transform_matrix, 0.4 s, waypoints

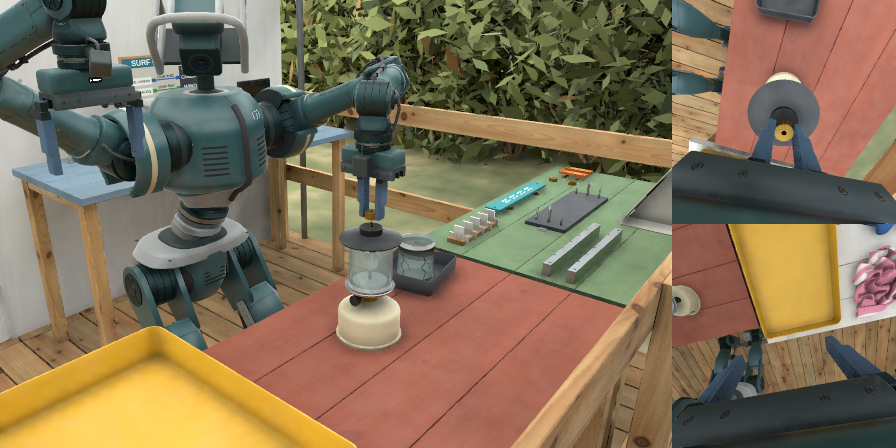R 349 -425 429, 0 0 -100, 0 -100 0, 110. L 493 13 263, 0 0 -100, 100 10 0, 23. Base. Camera 1115 -795 632, -62 70 -36, 75 66 0
right matrix: 1.000 0.000 0.000 0.349 0.000 -1.000 0.001 -0.425 0.000 -0.001 -1.000 0.429; gripper: 0.110
left matrix: -0.099 0.995 0.001 0.493 0.995 0.099 0.000 0.013 0.000 0.001 -1.000 0.263; gripper: 0.023
base: 0.000 0.000 0.000

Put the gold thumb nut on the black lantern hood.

left matrix: -0.099 0.995 0.001 0.493 0.995 0.099 -0.008 0.013 -0.008 0.000 -1.000 0.250; gripper: 0.019
